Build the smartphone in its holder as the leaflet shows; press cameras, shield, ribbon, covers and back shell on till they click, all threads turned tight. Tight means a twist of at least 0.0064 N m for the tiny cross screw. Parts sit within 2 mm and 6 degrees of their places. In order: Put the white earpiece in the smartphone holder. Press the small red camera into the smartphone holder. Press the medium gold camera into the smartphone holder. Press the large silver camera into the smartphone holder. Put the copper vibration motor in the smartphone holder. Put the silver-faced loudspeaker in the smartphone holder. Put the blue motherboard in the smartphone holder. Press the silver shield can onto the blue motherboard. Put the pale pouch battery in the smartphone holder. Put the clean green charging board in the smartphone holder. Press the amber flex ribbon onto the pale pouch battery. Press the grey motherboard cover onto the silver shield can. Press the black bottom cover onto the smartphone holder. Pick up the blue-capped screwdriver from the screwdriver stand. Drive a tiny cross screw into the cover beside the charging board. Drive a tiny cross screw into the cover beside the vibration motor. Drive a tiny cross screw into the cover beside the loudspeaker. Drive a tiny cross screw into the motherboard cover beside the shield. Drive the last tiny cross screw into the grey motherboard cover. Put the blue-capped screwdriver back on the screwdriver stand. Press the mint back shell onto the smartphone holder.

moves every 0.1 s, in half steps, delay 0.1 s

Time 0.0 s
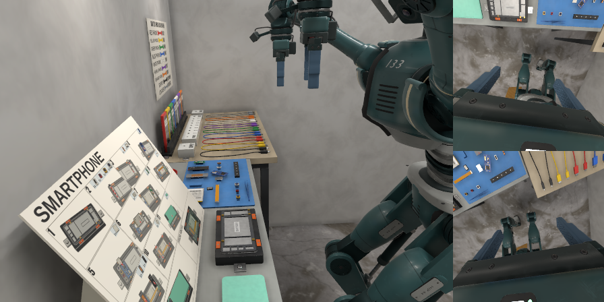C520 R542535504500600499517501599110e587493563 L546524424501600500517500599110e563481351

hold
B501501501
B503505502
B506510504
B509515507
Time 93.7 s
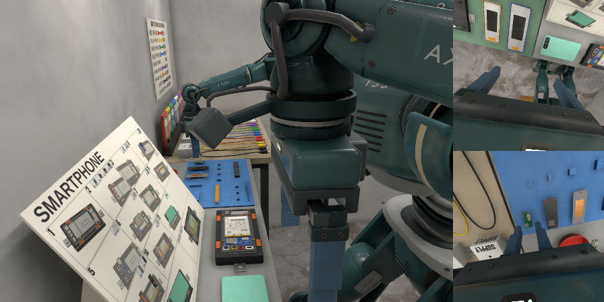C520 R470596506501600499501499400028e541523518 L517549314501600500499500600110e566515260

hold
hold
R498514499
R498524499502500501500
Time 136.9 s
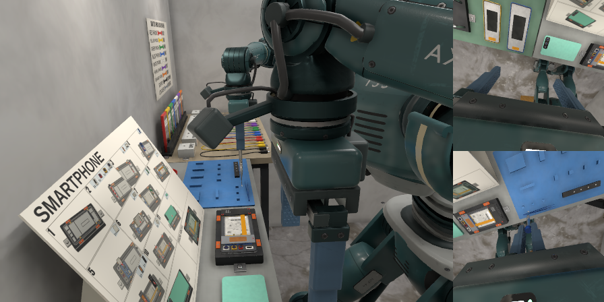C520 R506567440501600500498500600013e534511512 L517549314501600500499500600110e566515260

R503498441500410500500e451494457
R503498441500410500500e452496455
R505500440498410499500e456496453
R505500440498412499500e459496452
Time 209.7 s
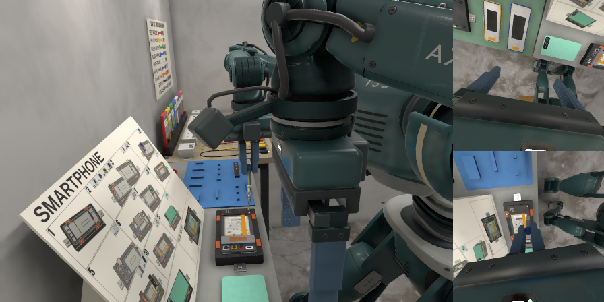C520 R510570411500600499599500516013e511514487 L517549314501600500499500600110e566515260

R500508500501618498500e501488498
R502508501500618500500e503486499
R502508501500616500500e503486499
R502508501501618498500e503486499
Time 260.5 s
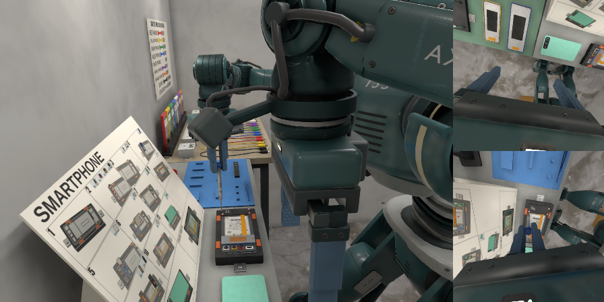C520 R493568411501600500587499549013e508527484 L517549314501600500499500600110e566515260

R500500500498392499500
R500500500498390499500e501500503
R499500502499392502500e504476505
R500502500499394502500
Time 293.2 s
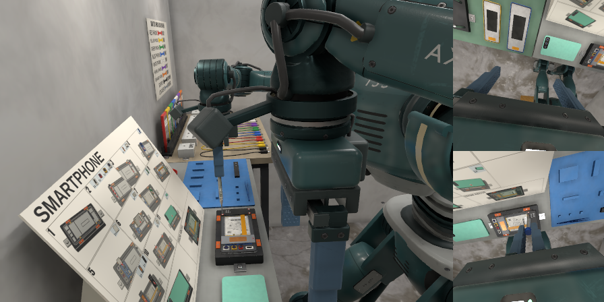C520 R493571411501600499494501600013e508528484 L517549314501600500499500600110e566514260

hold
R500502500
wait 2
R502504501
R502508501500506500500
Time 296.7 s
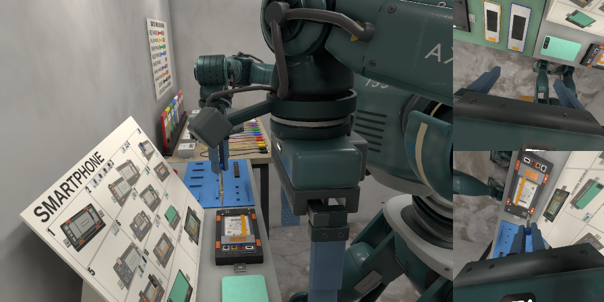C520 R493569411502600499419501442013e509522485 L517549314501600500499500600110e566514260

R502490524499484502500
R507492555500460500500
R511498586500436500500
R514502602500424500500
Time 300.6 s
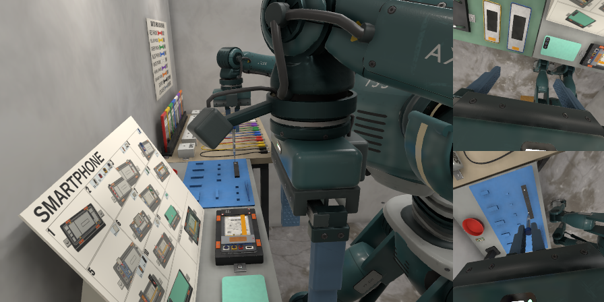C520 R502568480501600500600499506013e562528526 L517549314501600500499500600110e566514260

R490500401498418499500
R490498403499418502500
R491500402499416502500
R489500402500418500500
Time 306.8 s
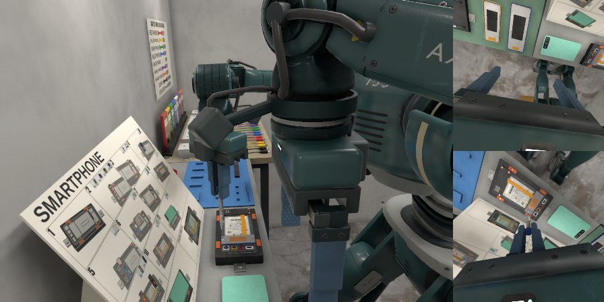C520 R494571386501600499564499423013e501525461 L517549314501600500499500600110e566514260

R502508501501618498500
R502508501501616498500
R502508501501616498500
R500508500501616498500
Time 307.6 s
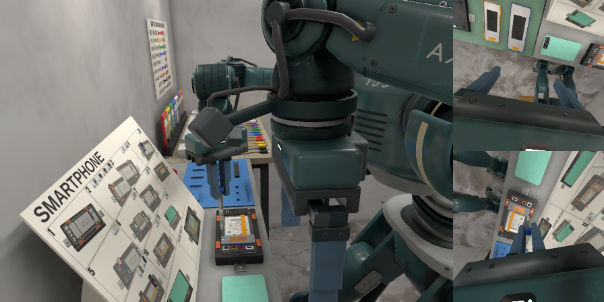C520 R494571386501600499412500452013e501522462 L517549314501600500499500600110e566514260

R500498500503524499500
R500490500
R500484500500500500500
R500488500
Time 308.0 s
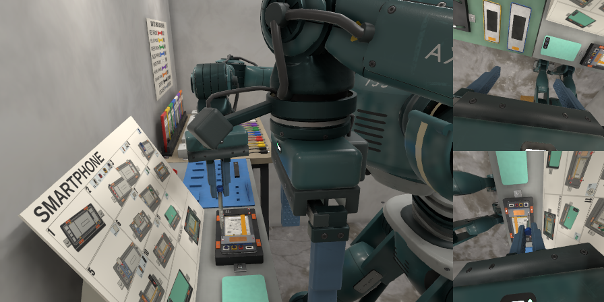C520 R494571386501600500402501481013e501521461 L517549314501600500499500600110e566514260

hold
hold
hold
R500500500500454500500
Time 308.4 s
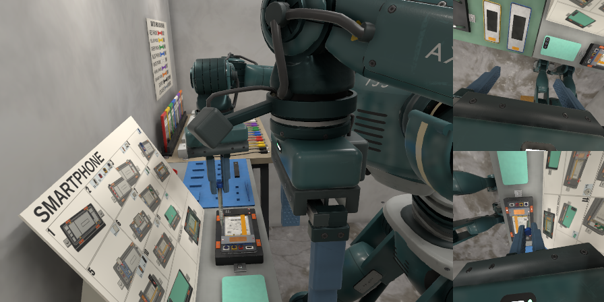C520 R494569386501600499402501481013e501521461 L517549314501600500499500600110e566514260

R500500500500408500500
R500500500500394500500
R500500500499392502500
R500500500499392502500
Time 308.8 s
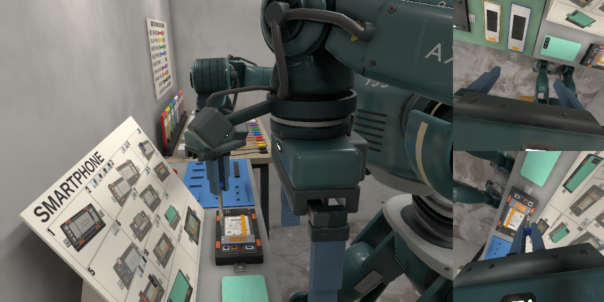C520 R494569386501600500426501433013e501522461 L517549314501600500499500600110e566514260

R500500500500390500500
R498500499500392500500
R498500499500392500500
R500500500500392500500
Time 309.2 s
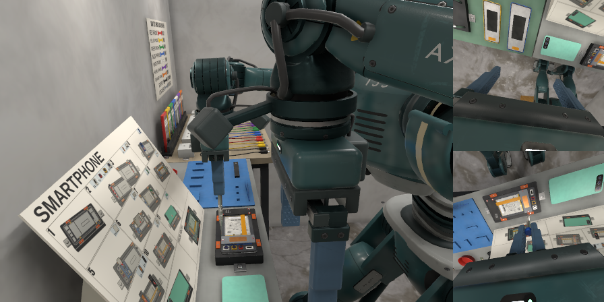C520 R494569386501600499511499401013e501523461 L517549314501600500499500600110e566514260

R500500500500392500500
R500500500500392500500
R500500500500390500500
R500500500500390500500
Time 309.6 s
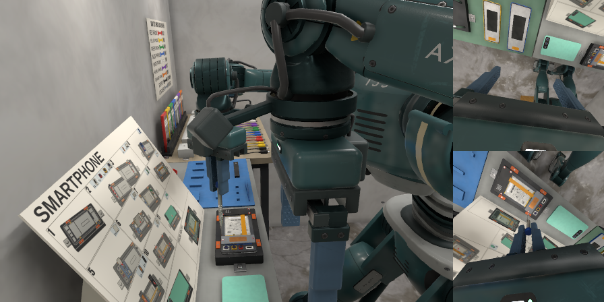C520 R494569386501600500580499440013e501524460 L517549314501600500499500600110e566514260

R500500500498392499500
R498500499498394499500
R497500501500392500500
R500500500499390502500
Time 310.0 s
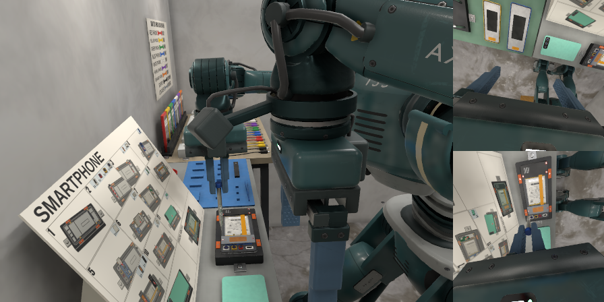C520 R494569386501600499598499520013e501525460 L517549314501600500499500600110e566514260

R500500500499392502500
R500500500500394500500
R500500500500392500500
R498500499500390500500
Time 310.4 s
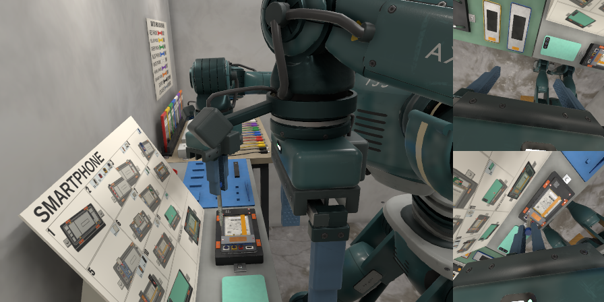C520 R494569386501600499552500586013e501526460 L517549314501600500499500600110e566514260

R497500501500392500500
R500500500500392500500
R500502500500392500500e501488503
R500504500500390500500e501478505
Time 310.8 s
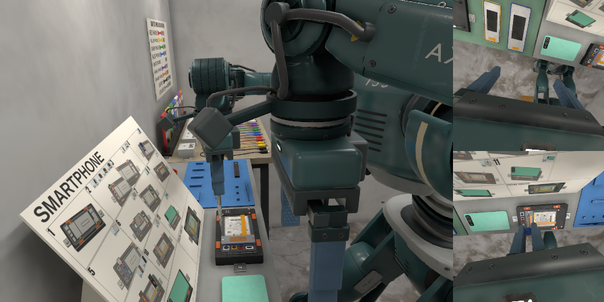C520 R493569386501600499472501596013e501527460 L517549314501600500499500600110e566514260

R500506500500390500500
R500508500500390500500
R500508500499400502500
R503504499499440502500
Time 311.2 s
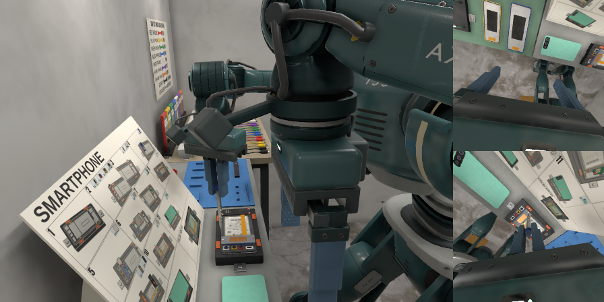C520 R493570386502600499414502552013e501525460 L517549314501600500499500600110e566514260

R503504499500478500500
R503504499
hold
R502502501
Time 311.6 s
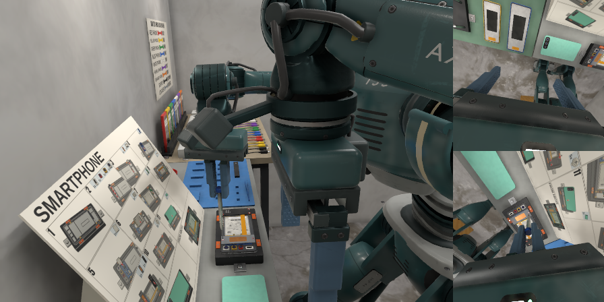C520 R494571386501600499404501526013e501526461 L517549314501600500499500600110e566514260

hold
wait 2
R500506500
R502508501500508500500
R501510503500550500500
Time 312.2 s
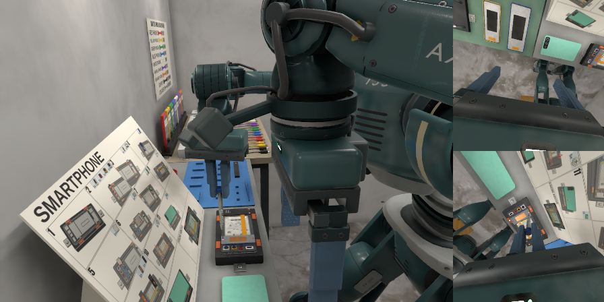C520 R494571386501600499404501526013e501526461 L517549314501600500499500600110e566514260

R501510503501594498500
R501510503501614498500
R501510503501616498500
R499510502501618498500
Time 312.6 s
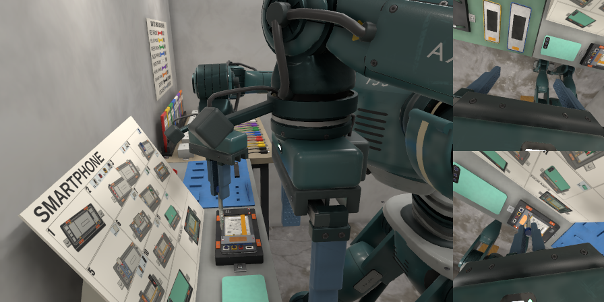C520 R494571386500600499434501575013e501526461 L517549314501600500499500600110e566514260

R500510500501620498500
R500510500501618498500
R502510501501618498500
R501510503501618498500
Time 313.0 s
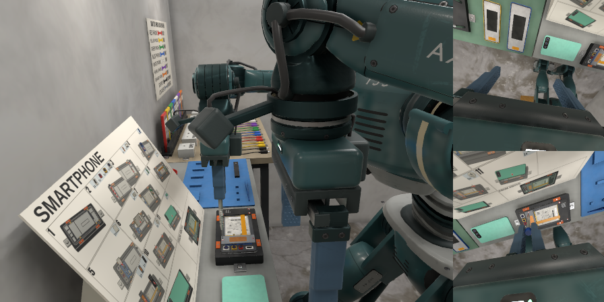C520 R494571386500600499518501598013e501525461 L517549314501600500499500600110e566514260

R501510503501618498500e501494505
R499510502501618498500
R500510500501618498500
R500510500501618498500
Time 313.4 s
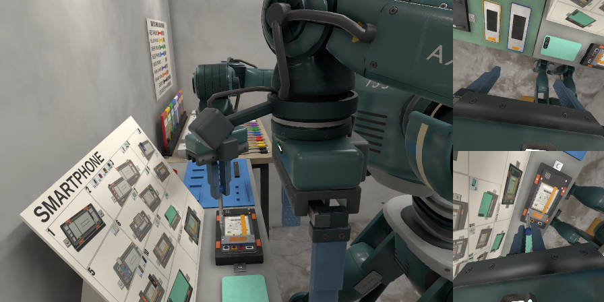C520 R494571386501600499588500548013e501523461 L517549314501600500499500600110e566515260

R502510501501618498500
R502510501501618498500
R502510501501618498500
R501510503501618498500
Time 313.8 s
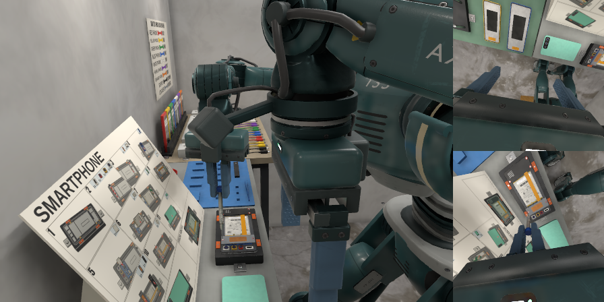C520 R494571386501600499596499472013e501522461 L517549314501600500499500600110e566514260

R501510503501618498500
R500508500501616498500
R500508500501618498500
R500508500501618498500
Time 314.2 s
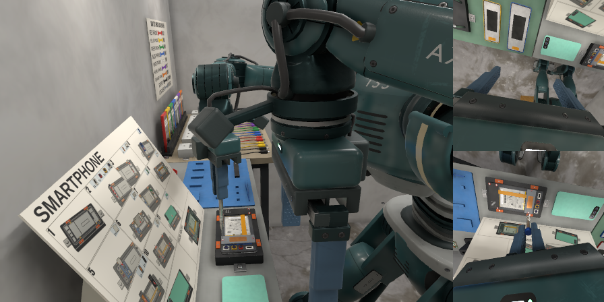C520 R494571386501600499539499408013e502521462 L517549314501600500499500600110e566514260

R502508501501618498500
R502508501501620498500
R500508500501620498500
R499508502501618498500
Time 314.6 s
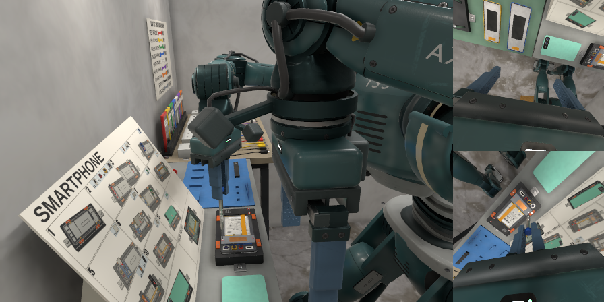C520 R494571386501600499452500412013e502519462 L517549314501600500499500600110e566514260

R501508503501610498500
R500504500500570500500
R500498500
R500490500
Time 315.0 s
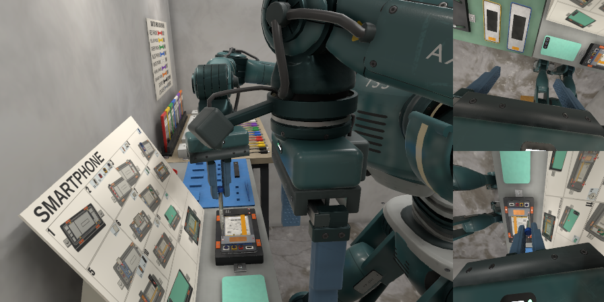C520 R494571386501600499403500475013e502517462 L517549314501600500499500600110e566514260

R500484500
hold
hold
hold
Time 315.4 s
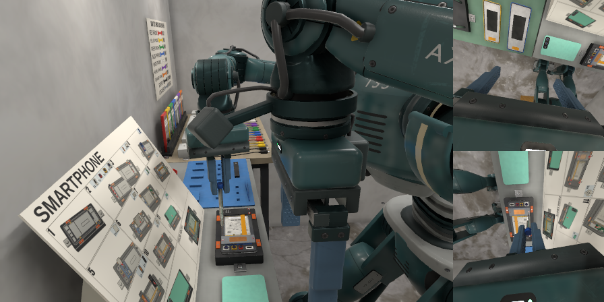C520 R494569386501600499402501479013e502516462 L517549314501600500499500600110e566514260

R498500499500452500500
R498500499500402500500
R500500500500384500500
R500500500500384500500
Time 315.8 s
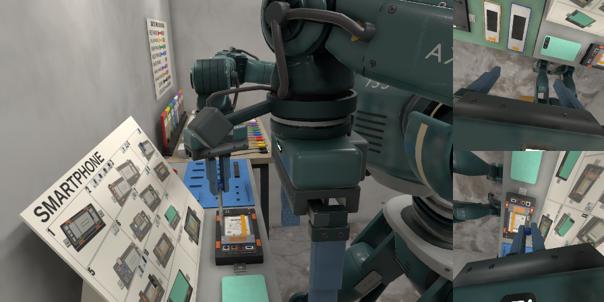C520 R494569386501600499416500445013e502517462 L517549314501600500499500600110e566514260

R500500500500384500500
R500500500499382502500
R498500499499384502500
R500500500500386500500
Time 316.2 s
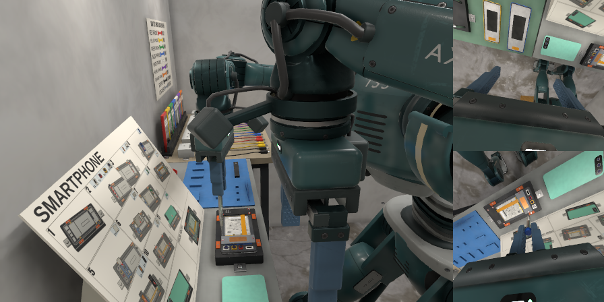C520 R494569386501600499490499400013e502520461 L517549314501600500499500600110e566514260

R500500500500384500500
R498500499499384502500
R498500499499382502500
R500500500500384500500
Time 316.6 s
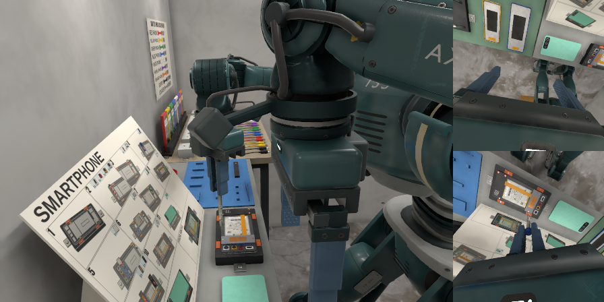C520 R494569386501600499571499429013e501522461 L517549314501600500499500600110e566514260

R500500500500384500500
R500500500500384500500
R500500500500382500500
R500500500500382500500
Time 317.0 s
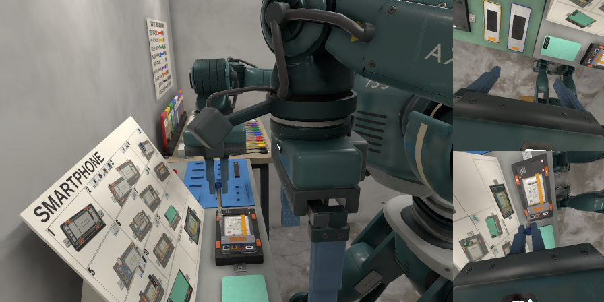C520 R493569386501600499600499499013e501523461 L517549314501600500499500600110e566514260

R498500499500384500500e500498500
R498500499500386500500
R500500500500382500500
R500500500500382500500
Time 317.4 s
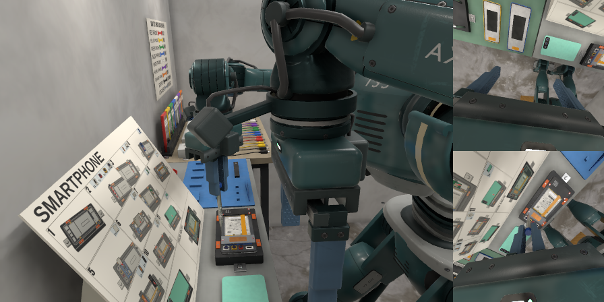C520 R493569386501600499563500577013e501524461 L517549314501600500499500600110e566514260

R500500500500384500500
R499500502500386500500
R499502502500384500500
R498506499500382500500
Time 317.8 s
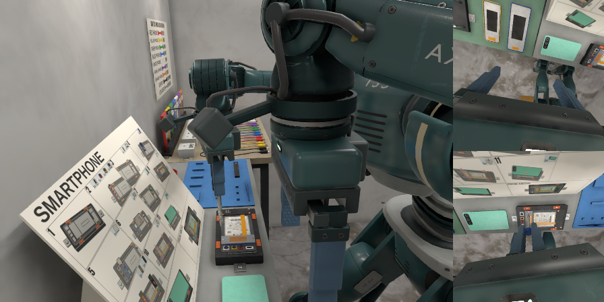C520 R493569386501600500479501598013e501525460 L517549314501600500499500600110e566514260

R499506497500382500500
R500506500500394500500
R502504501499432502500
R504504500
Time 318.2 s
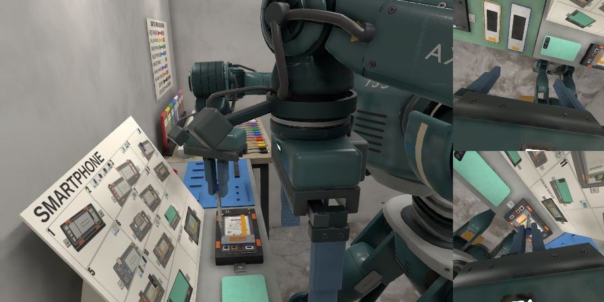C520 R493570386501600500407501537013e501527460 L517549314501600500499500600110e566514260

R504504500500496500500
hold
R500502500
R500502500
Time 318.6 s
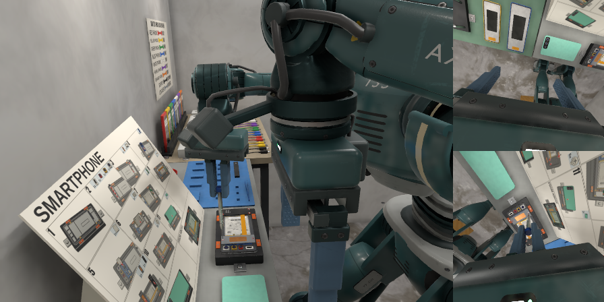C520 R494571386501600499404501527013e501527460 L517549314501600500499500600110e566514260

hold
hold
R498498499
R496494500
R498496499
